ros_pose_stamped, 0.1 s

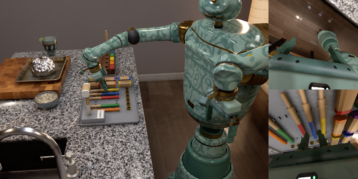R 496 -342 56, -34 9 -94, -27 -96 0, 30. L 297 402 273, 0 0 -100, 0 -100 0, 110. Base. Camera 776 964 837, -28 -81 -52, -94 34 -2
right_pose: {position: {x: 0.4959, y: -0.3421, z: 0.0564}, orientation: {x: -0.975, y: 0.135, z: 0.175, w: 0.023}}
right_gripper: {position: 0.0296}
left_pose: {position: {x: 0.2968, y: 0.4021, z: 0.2731}, orientation: {x: -1.000, y: 0.000, z: 0.001, w: 0.000}}
left_gripper: {position: 0.1100}
base: {forward: 0.0000, left: 0.0000, turn_left: 0.000}

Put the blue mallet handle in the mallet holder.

right_pose: {position: {x: 0.4963, y: -0.3431, z: 0.0460}, orientation: {x: -0.975, y: 0.136, z: 0.174, w: 0.023}}
left_pose: {position: {x: 0.2968, y: 0.4020, z: 0.2730}, orientation: {x: -1.000, y: 0.000, z: 0.001, w: 0.000}}
base: {forward: -0.0001, left: 0.0002, turn_left: 0.000}
